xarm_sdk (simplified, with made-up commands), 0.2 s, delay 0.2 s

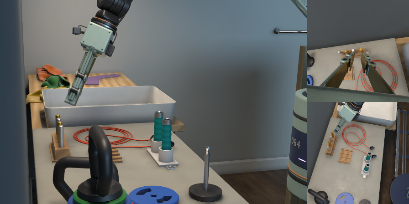R 851 -207 164, 43 16 -89, -20 -94 -26, 28. Camera 999 1249 494, -27 -94 -23, -96 27 2
arm.set_servo_cartesian([851.2, -207.4, 164.5, -163.7, -21.8, -18.0])
arm.set_gripper_position(137)

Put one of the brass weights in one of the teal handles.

arm.set_servo_cartesian([885.2, -214.0, 162.0, -176.3, -28.0, -4.3])
